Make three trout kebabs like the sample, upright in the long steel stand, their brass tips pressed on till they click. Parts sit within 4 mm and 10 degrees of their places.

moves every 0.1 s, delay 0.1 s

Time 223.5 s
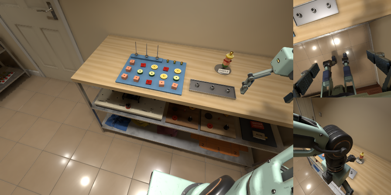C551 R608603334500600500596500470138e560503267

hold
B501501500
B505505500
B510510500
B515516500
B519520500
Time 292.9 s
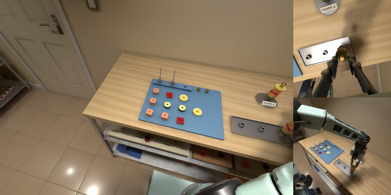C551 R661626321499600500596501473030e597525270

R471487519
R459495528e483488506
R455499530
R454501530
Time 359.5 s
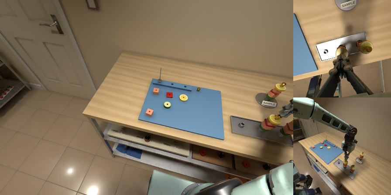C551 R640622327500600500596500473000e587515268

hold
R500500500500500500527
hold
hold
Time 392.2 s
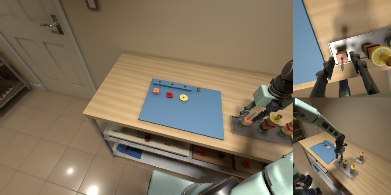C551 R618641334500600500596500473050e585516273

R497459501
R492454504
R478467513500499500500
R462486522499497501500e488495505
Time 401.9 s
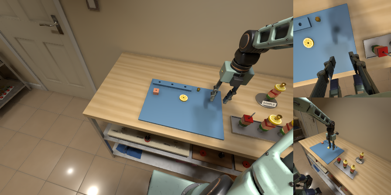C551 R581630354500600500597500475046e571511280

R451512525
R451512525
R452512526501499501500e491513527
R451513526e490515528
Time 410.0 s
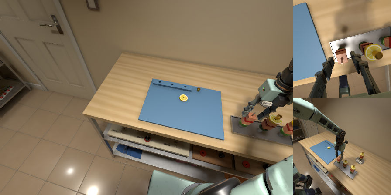C551 R618635334500600500596500473061e584515271

hold
R500493500
R499481500
R492473505
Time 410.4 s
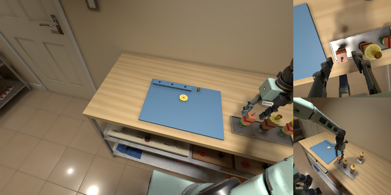C551 R618632334500600500596500473062e582513270

R479471514
R467481523
R460497528
R457511529
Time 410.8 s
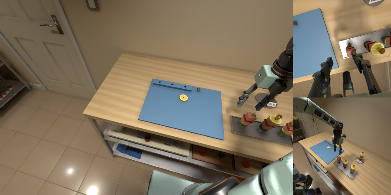C551 R608623341501600500596500473062e577510271

R457518529
R458520528e502510524
R459522528
R460522528
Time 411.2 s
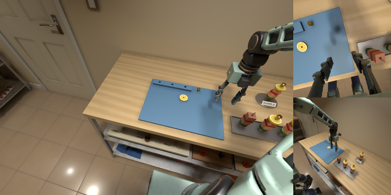C551 R587632355501600499596499473062e575514283

R458522528
R458521528
R459521527
R459521527
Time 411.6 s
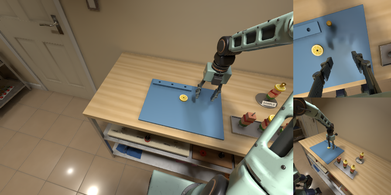C551 R572641366500600499596499473062e573519293

R460521527
R465519524
R474514518
R485508510
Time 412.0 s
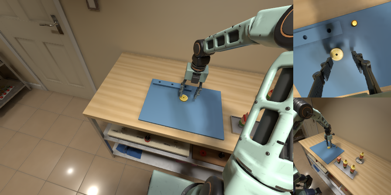C551 R555650378501600499596499473062e566528309

R494502504
hold
hold
hold
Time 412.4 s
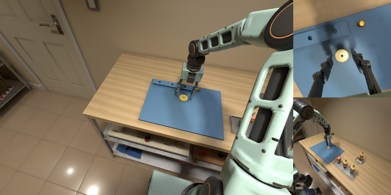C551 R553650379500600500596499473062e566528310

R500507499e505505502
R500514499e505508505
R500515499
R500511500
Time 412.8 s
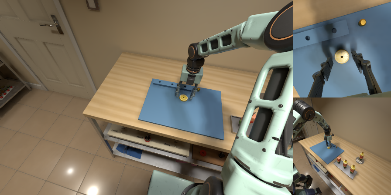C551 R553655378500600500596500473062e567531311

R500506500
hold
hold
hold
R500499500500500500481
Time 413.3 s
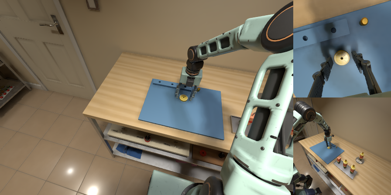C551 R553656378500600500596500473062e567531312

hold
R500500500
hold
hold
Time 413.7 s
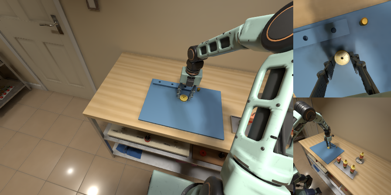C551 R553656378500600500596500473045e567531312

hold
R502495499
R505486497
R515478491
R528476484
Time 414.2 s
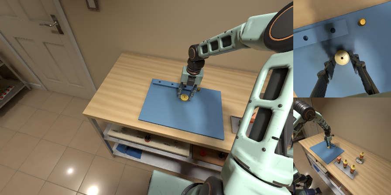C551 R554653378500600500596500473045e567529310

R537478479
R540479477
R540480477
R540480477
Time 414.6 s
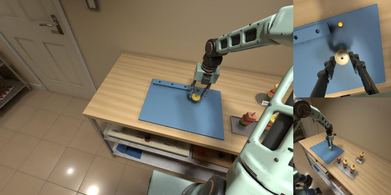C551 R568644370500600500596500473045e572522299

R541480477e512489473
R541480477
R541481477
R540481477
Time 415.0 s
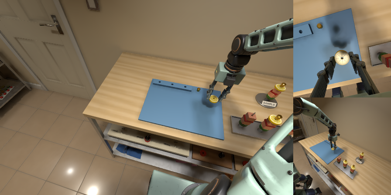C551 R588634358500600500596500473045e577516284

R541480477
R541480477
R541483477
R540486477
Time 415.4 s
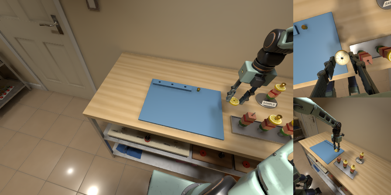C551 R606625348500600500596500473045e579513275

R535490480
R526494485e508502491
R515497492
R507499497
